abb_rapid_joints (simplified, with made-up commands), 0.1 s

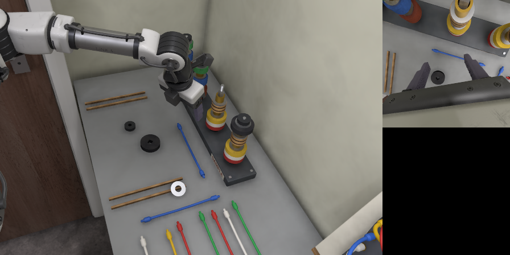R joints -54 100 90 111 -85 -76 124, 770 -15 940, 30 -1 -95, -4 -100 0, 76. Torso joints 631. Base. Camera 250 -369 1555, 57 36 -74, 61 -79 8
MoveAbsJ [-54.3,99.7,90.4,111.1,-84.5,-76.2,123.6], v10, fine, tool0;
g_MoveTo 75.5;
Set_torso [631.0];
Set_base [0.0,0.0,0.0];

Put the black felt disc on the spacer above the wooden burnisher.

MoveAbsJ [-59.1,99.9,93.0,118.4,-79.1,-74.6,111.6], v300, fine, tool0;
Set_base [0.1,0.0,0.0];
